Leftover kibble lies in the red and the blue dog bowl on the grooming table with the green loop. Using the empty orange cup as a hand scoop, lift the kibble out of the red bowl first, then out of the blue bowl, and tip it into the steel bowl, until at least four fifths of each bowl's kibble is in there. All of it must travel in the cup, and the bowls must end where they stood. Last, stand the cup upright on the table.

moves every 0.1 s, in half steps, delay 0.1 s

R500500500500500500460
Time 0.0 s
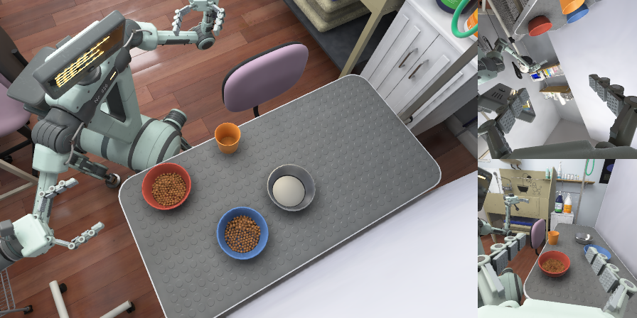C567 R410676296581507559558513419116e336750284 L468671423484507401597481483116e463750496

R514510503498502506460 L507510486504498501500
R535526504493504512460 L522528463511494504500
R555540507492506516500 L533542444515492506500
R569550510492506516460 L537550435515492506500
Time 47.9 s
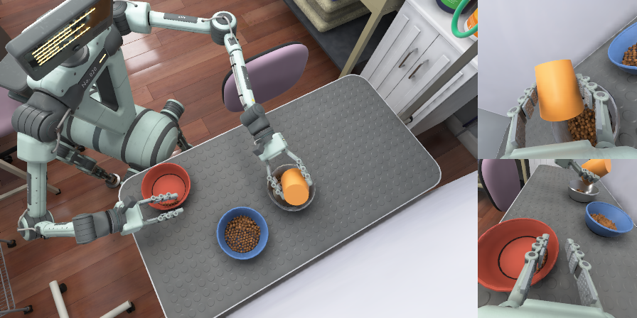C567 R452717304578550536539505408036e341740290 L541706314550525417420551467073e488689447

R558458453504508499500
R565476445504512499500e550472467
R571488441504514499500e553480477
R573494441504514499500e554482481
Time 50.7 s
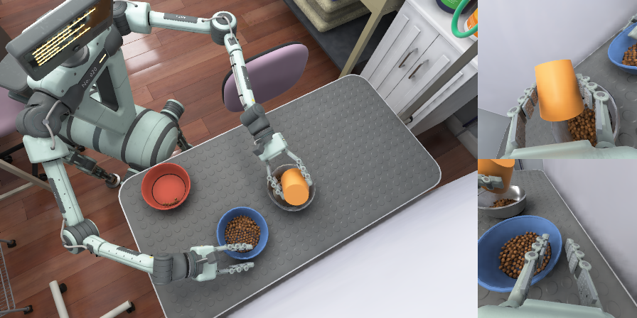C567 R505726268586550515507516402036e380732284 L541706314550525417420550467073e488689447

hold
hold
hold
hold
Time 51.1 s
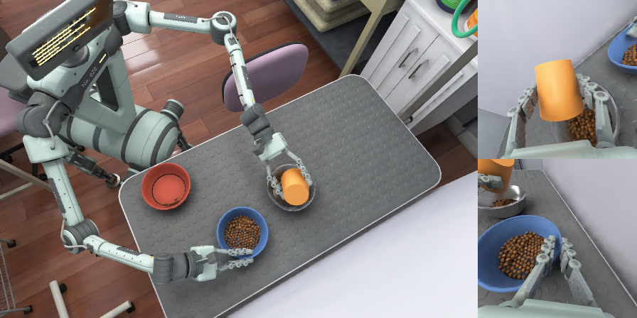C567 R505726268586550515507516402005e380732284 L541706314550525417420550467073e488690447

hold
hold
hold
R495464513486494503500 L500500500500500500490
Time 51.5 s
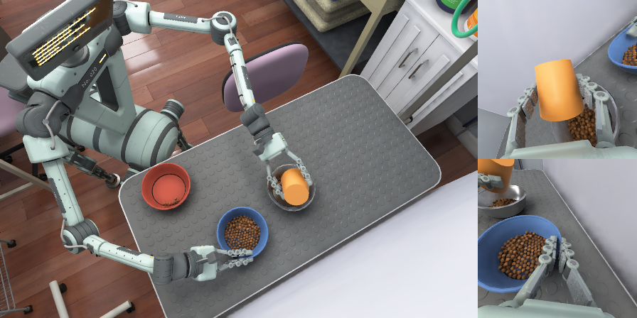C567 R505726268586550514507516402005e380732284 L541706314550525417420550467073e488690447

R490430528472490507500e516464480
R486416538469488510500e522458480 L499496502
R488424538469488508500 L499496502499500502500
R491430537469486508500 L499498502
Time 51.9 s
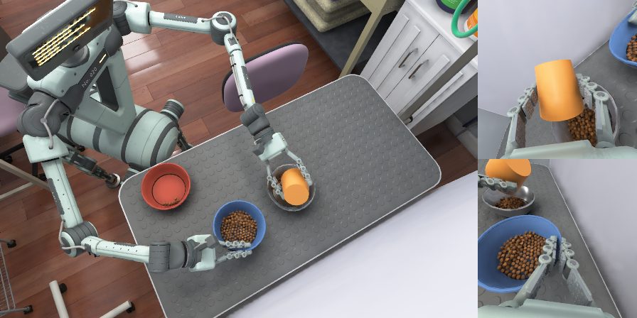C567 R503712274582557509514496401005e384724280 L541706314550525417420550467072e488689447

R489434541470486506500 L499498504497500501500
R489438543468484505500 L499496504
R489444543468484505500 L499496504497500501500
R490448543471484504500 L499494504
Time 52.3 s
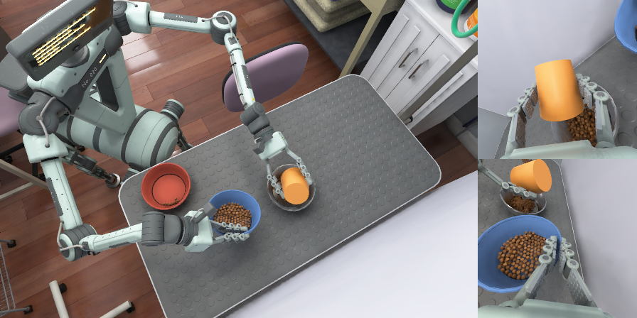C567 R501698283578562503526473407005e389714277 L541706315550524417420549466072e488690448

R489454547471484504500 L498494506497502501500
R487458546471484504500 L498492506497502501500
R487462548471482504500 L497492508495500502500
R487466548470482502500 L497490509495500502500
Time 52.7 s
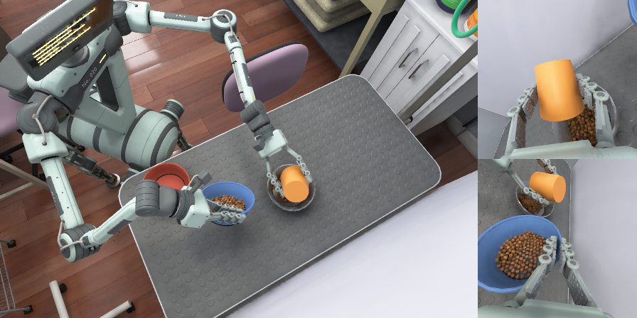C567 R498688293576565497537453420005e394707276 L541704316549523416419547466072e488690450

R486470550470482500500 L495488513495502502500
R480476554473480499500 L489482517495502502500
R475480551474482495500 L483478524497500503500
R473482526487488483500e471514492 L481474527494500504500
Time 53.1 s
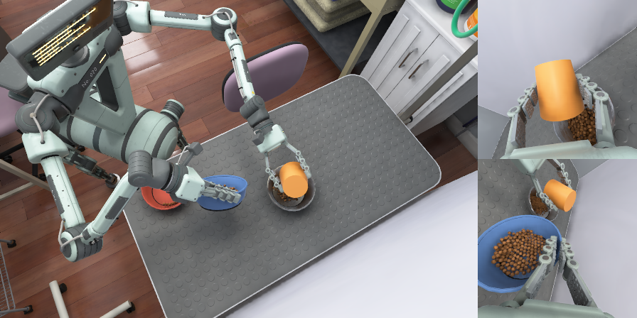C567 R494682305577563493547436439005e396703276 L539701320548521415418544464072e489690455

R476486502502494471500e446538491 L481472527494502504500
R476492489510498467500e426546488 L476476530494502504500
R474496488512500468500e420546492 L471474532492502504500
R474496490514500469500e415542494 L468474535492502504500
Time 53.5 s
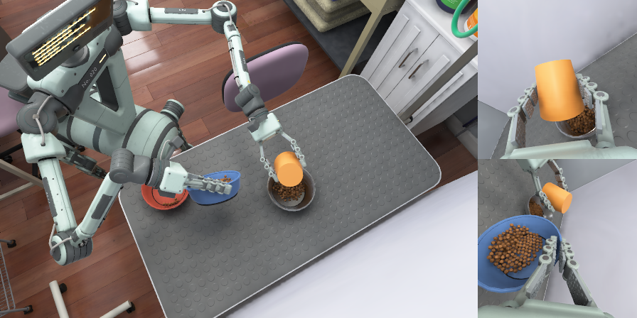C567 R488679305589545496534427440005e381713274 L534695326547519414416540463072e488691464

R474498490514500467500e412542502 L466474534492502504500
R474500490512500466500 L459474536492502505500
R474502490512500466500 L456476537492502505500
R473502492512500466500 L451478540492502505500
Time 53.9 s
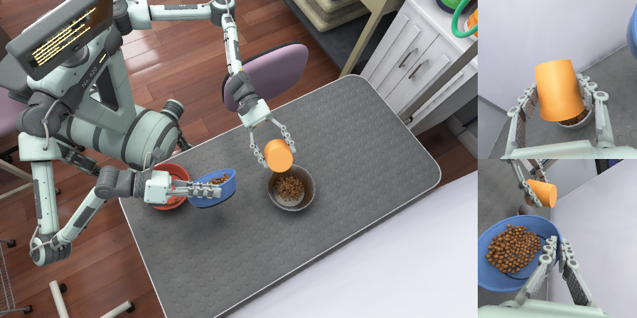C567 R483679304597524500518427434005e366720274 L527690333545515412415535462072e487692471

R475506493511502470500 L448478538490504505500
R483510505513502481500 L443478539489504507500e486512544
R494514521517502495500 L438480541489502507500e485510541
R507516534517502513500 L434482542489502507500
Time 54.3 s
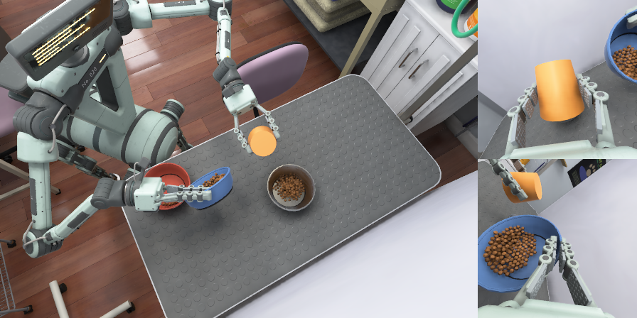C567 R478681303600503500502433426005e355734283 L513684343543510410412528461072e483696483

R515518542516502527500 L428482540487504506500
R516518542515502533500 L420488539486504508500
R515520542515504533500 L412492536486504508500
R511522540516504531500 L406502525486504508500
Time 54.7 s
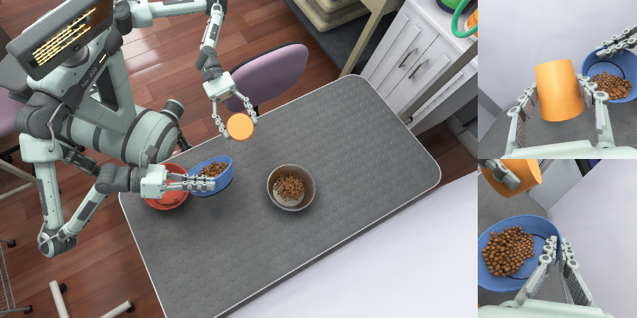C567 R481685312597522499512444418005e371729280 L496681352541504409410519460072e479702491

R511524540519506530500 L409514511486504508500e487552495
R509526539519508530500 L429532485485504507500e489568471
R508524537518508528500 L456546463486504508500
R505514521511504517500 L479550458492502505500
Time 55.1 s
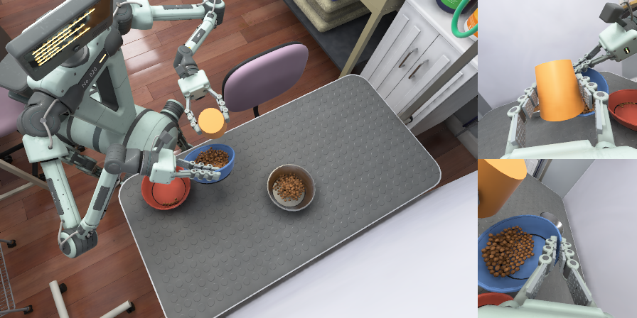C567 R483691321589545498519459411005e388725282 L479686352539496408408510461072e476717485

L495544466
L499526480
hold
hold
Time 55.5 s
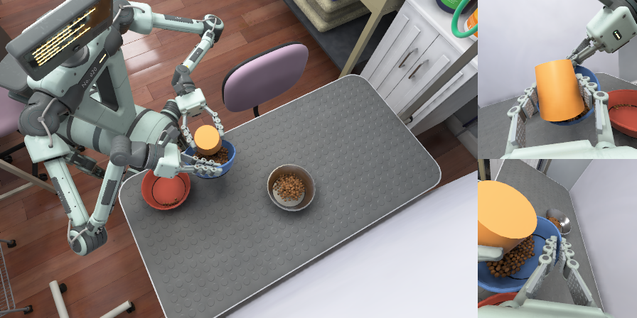C567 R483692323587549499520463409005e390725282 L478694346538494408408507461072e474724481

hold
hold
R500500500502500501500 L502512488498500499500
L504524478
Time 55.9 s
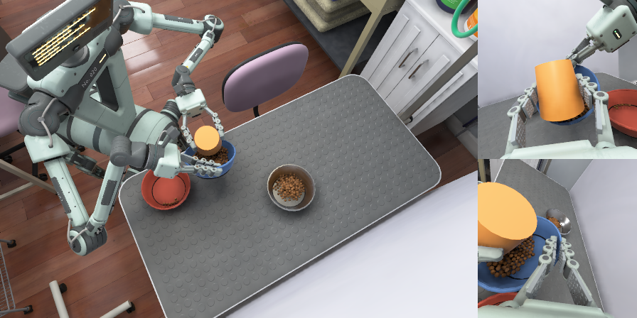C567 R483692323587549499520463409005e390725282 L478694346538494408408507461072e474725480

L505522474496500499500
L503510475498500499500
L502506490514498503500
R498498499504500499500 L499508504530500507500
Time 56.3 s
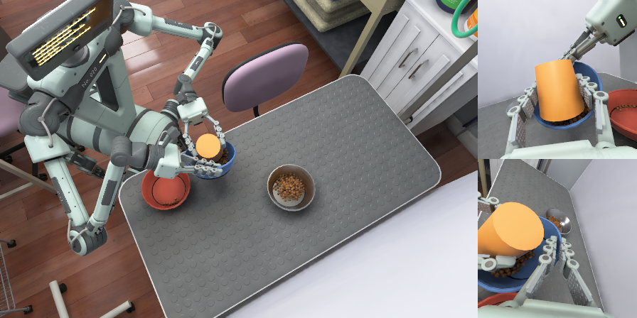C567 R484692323587549499520463409005e390725282 L479697341538492408408507461072e473729476

R498500499508500501500 L500508506536500507500e547404500
R499502496510500502500 L499506502538500506500
R502504494510500502500 L501506498538500506500
R499504496510500502500 L501506496538500507500
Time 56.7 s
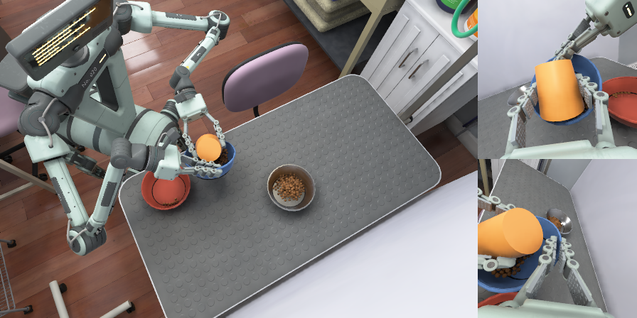C567 R483693322587550501520466408005e389725282 L478699342539517409408513463072e482711475

R500504494512500502500 L500504494538500507500
R501504492514500503500 L500504494538500507500
R501506492515500501500 L500506494538500507500
R500508489516500502500 L500506494536500507500
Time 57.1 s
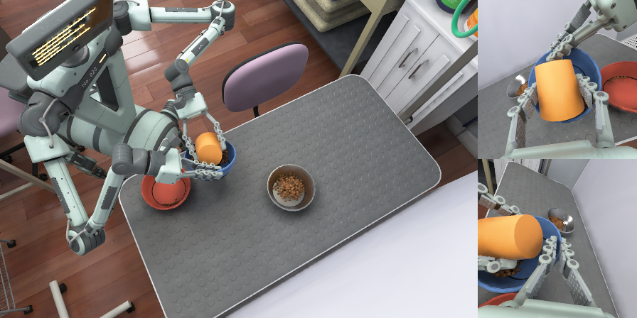C567 R484695321586551505521475405005e387728283 L479699340537547420407519468072e488690464

R500508489518500502500 L501506492536500507500
R500510489520500503500 L501506492537500505500
R502512490522500504500 L502508494537500505500
R502512490522500504500 L501506492536500507500
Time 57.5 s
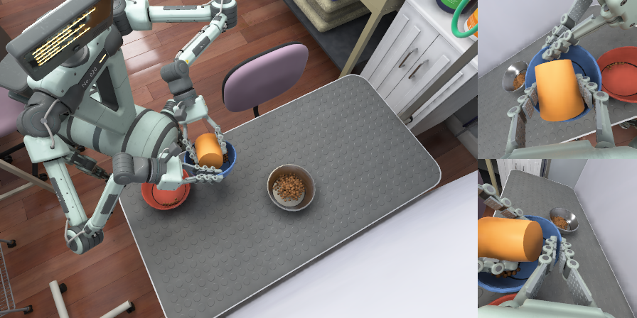C567 R484697319585551512521489403005e384731284 L479700338534569437406523474072e489678452

R502514490522498504500 L501508492538500507500
R500514489524498505500 L501508492537500505500
R499514491524500505500 L503506492537500505500
R500514494524500505500 L502506494536500507500
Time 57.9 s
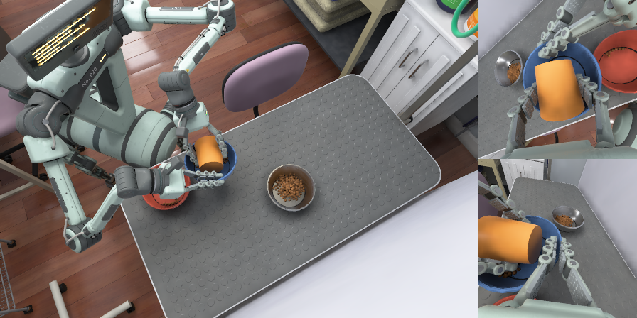C567 R484701317583551521522505402005e381735286 L479702336530586460405524481073e486670438

R500516494526500503500 L500506494534498506500e478464439
R500516494526500503500 L500504494535500504500
R500514494524500505500 L499502496537500505500
R501514496522500504500 L501502496537500505500e465468434
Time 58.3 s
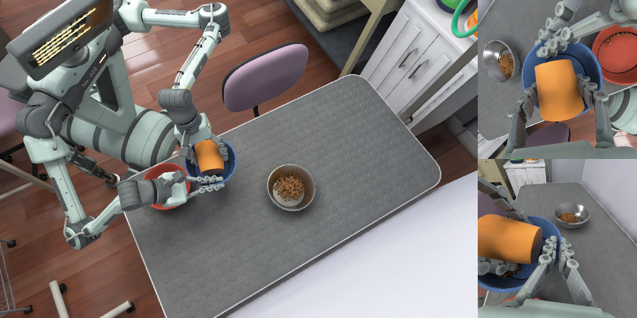C567 R484705316582549530521523405005e378739288 L479702335525596485404524488073e480663423

R499514496520502503500 L501498498537500505500e457452442
R499512496518502502500 L501494498537500505500e449448436
R499510496514500503500 L501490496537500505500e440454431
R501508496508500503500 L503484492537500505500e429464425
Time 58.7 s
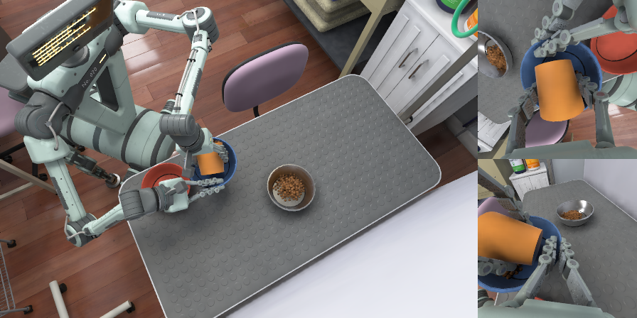C567 R484707316581546536520535409005e377742290 L480702334521597510403522494073e473655412

L505474487533500504500e421478418
R498498499498498499500 L504462484525500501500e422492422
R497488501488498498500 L500434500e452474469
R499480504478500496500 L505414517495504496500e484446520
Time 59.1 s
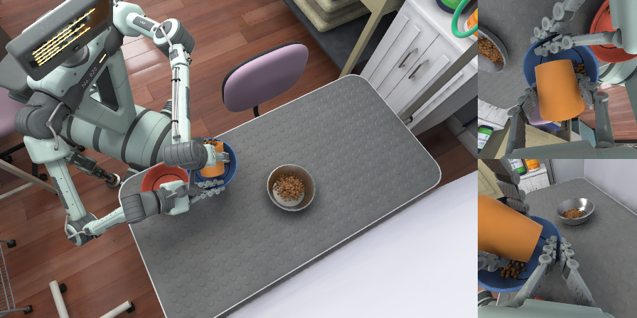C567 R485708316581546537520537409005e377742291 L480697332517593534402518499073e456650394

R500474506472500496500 L538432507487514489500e498456529
R501478504474500497500 L574466484487524483500e500484513
R500488500486500497500 L593492468488528481500e506500502
R499494502496500499500 L595506462489528479500e506510500
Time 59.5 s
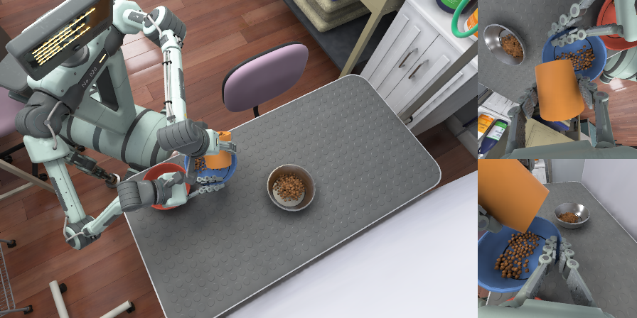C567 R485703316582550527521517404005e380737287 L491683331529592525404527510073e454643397

L594520458487526476500
L592532453487526478500
L587544449488524481500
L581552447488522481500
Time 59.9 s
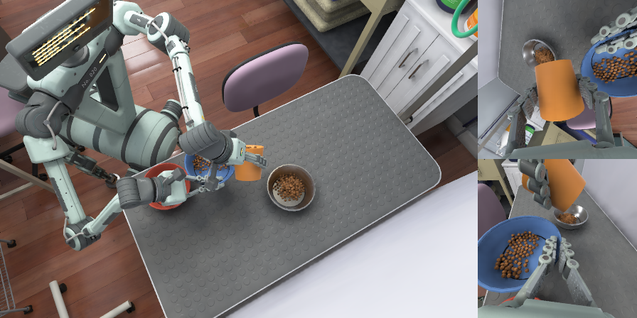C567 R484703317583550526521516403005e380736287 L509686323545589511412541523073e456647396

L576556443488522481500
L576556445485520482500
L570550453476516485500e527532508
L561540463467512490500e542512537
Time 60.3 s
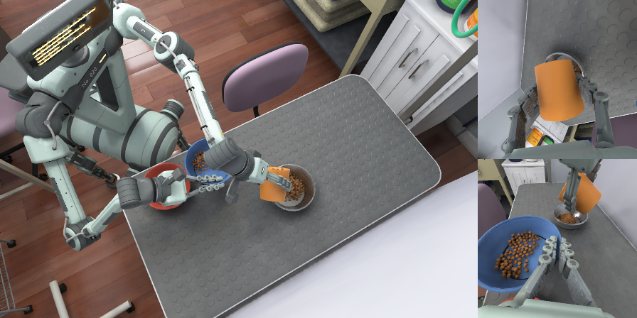C567 R484703316582550526521516404005e380736287 L528699311557582494424556532073e459660393

L544526480463508497500
L526516493463504501500
L511506498478502503500
hold
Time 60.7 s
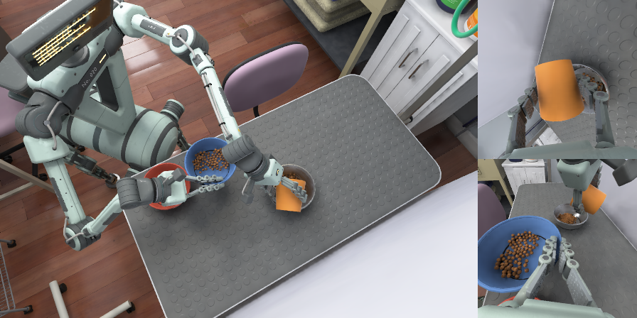C567 R484703316583550526521516404005e380736287 L536704307559576473427565521073e468659403

hold
hold
hold
hold
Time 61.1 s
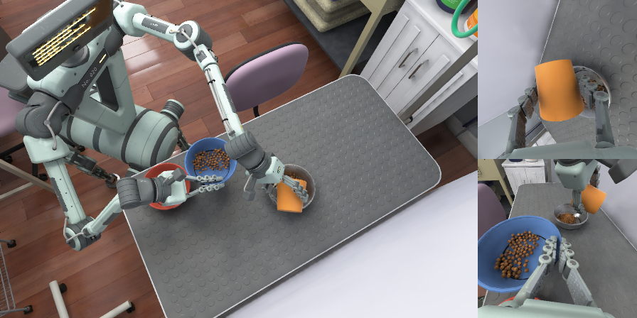C567 R484703317582550526521516404005e380736287 L537704307558576470426565520073e469659404

L508502503482500502500
R500498500498498499500 L513506505467500503500
R505486493485496501500 L516506508462500505500
R508470484471494502500 L512504507464500506500
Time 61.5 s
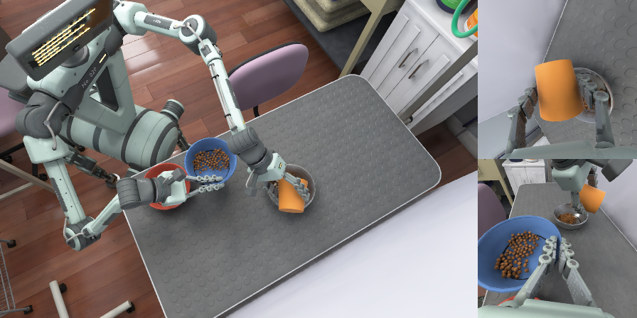C567 R484703317582550526522515404005e380736287 L538705307558572461426566511073e473659411

R507464481467494503500 L511502510464500506500
R508466484466494500500 L509502512462500505500e526502563
R509466486466492500500 L504502512462500505500e523506560
R509466486466492500500 L502500513464500504500
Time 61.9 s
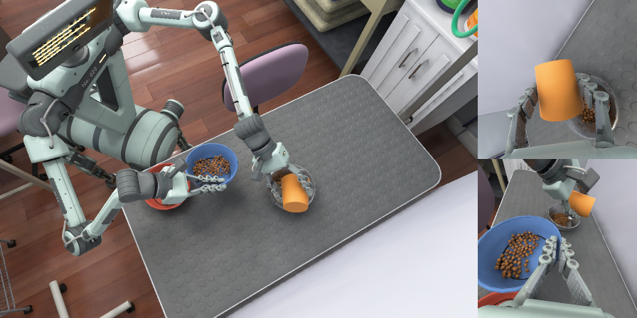C567 R486696313581557517526492404005e386726281 L541706309556560442423564492073e480660425

R509468488466490500500 L503502516464500504500
R508472490467490498500 L501502515462502505500
R509474493468490499500 L502504513462502505500
R508474495468490499500 L502504513466500505500
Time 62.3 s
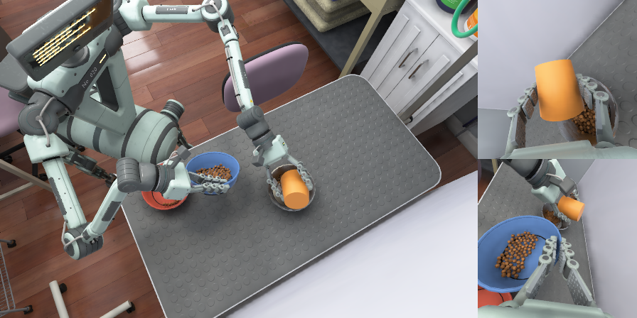C567 R489689310580560506533464413005e392715278 L541706313553540426421555473072e487671441

R508474496467490498500 L500500511478500503500
R506476496467488498500 L500496506491500501500
R505480498467488498500 L501494504496500501500
R505482498467488496500 L500492506496500501500
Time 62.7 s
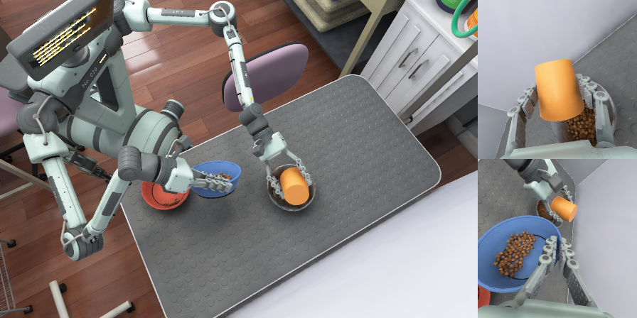C567 R490683309580560497540442429005e394709277 L541706315552531421420549466072e488679446

R503482499468486495500 L499492508495502502500
R499482497471486492500 L495488509494502504500
R489486496485492482500 L492482516494502504500
R479490492500498470500e436536489 L489478524492502504500
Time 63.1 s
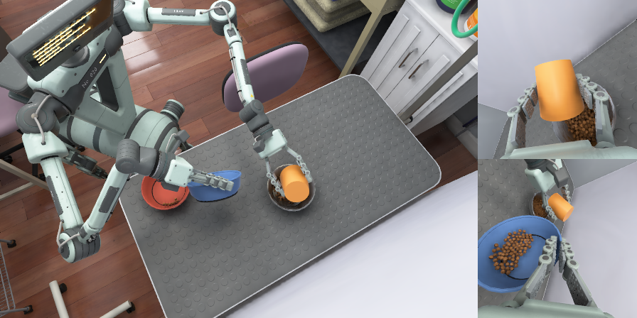C567 R491680309584553492542426448005e390708275 L540704317551528419418546465072e489679450

R471492492508498467500e422548493 L481470529490502503500
R471494492511500466500 L474466535492502504500
R474498490512500466500 L470464542492502504500
R474500490512500468500 L465464544490502505500
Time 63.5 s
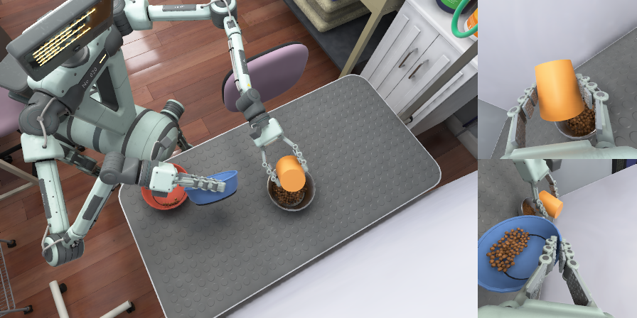C567 R486678307594533494524421444005e377716274 L537698323549525417417542463072e489680457

R473502492512500466500 L456468544487504506500
R472504494511500466500 L452468544487504506500
R472506494512502466500 L447468546487504506500e489508558
R476508495515502471500 L442470549487504506500e488508557
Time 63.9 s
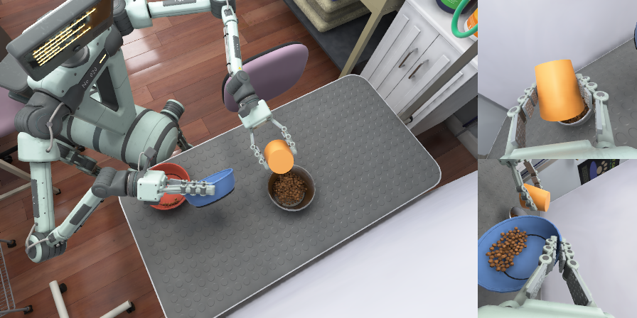C567 R479679305600508497504422437005e358727278 L527691333547519414415535462072e487682470

R492512510515502493500 L435472549487504506500
R509516529517500517500 L430476547487504506500
R518516538519500528500 L425480547485504507500
R519516537518500532500 L419480547485504507500
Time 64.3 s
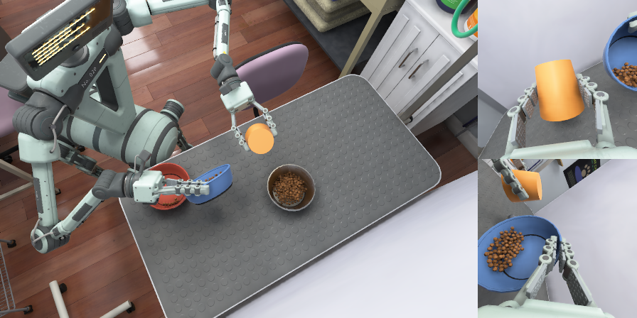C567 R478682308600505496500432427005e362735283 L511684345544512411412526461072e483688486

R515518535518500532500 L412484542485504507500e480528542
R513520535521502531500 L408490536485504507500e482534532
R514522533521504529500 L406502525485504507500e487546519
R514524533521504529500 L409516511483504506500e492554497
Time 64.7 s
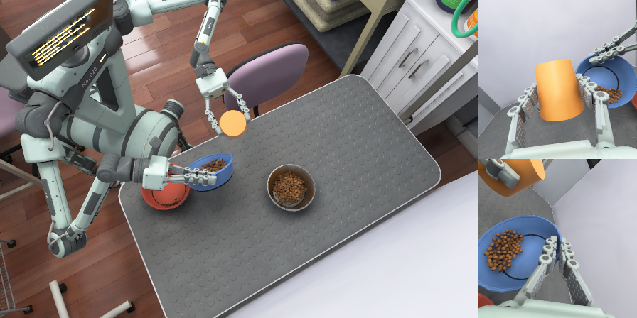C567 R481686315596527497513443419005e374730281 L494681353541504409410518460072e479693492

R510526531521506529500 L429532485483504506500e500572472
R507524528519506524500 L454546462485506507500
R505514517512504515500 L479550458492504505500
R502504507 L493544466
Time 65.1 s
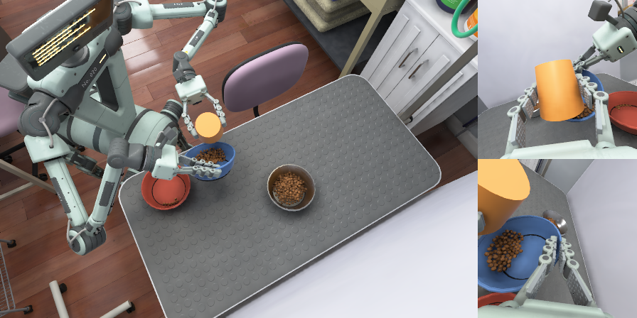C567 R483692323588548499520461410005e391726283 L478689350538495408408508462072e478711485

R499500502502500501500 L499526480
L500510494500500500500
hold
hold
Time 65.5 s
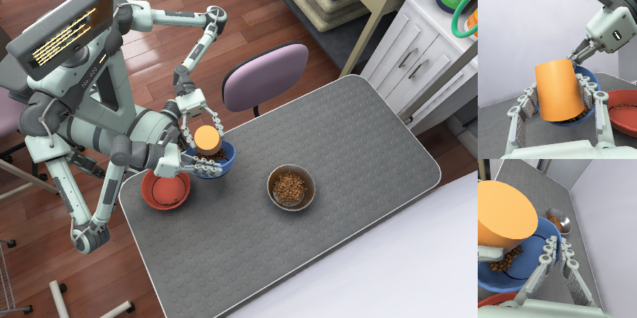C567 R483692323587549499520462410005e391726283 L478693346538494408408507461072e478715483

L503518480497500501500
L505536463496500501500
R501500498502500501500 L503530474508500501500
R501500498504500499500 L502512494524500505500
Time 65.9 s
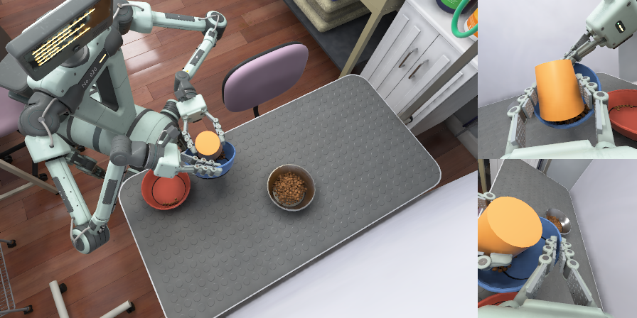C567 R483692323587549499520462410005e391726283 L478698341538494408408506461072e478719478

R499500497506500500500 L499506502534500506500e536406494
R499502497508500501500 L499508502537500505500
R499502496510500502500 L501506498537500505500
R500502494509500503500 L501504496538500507500
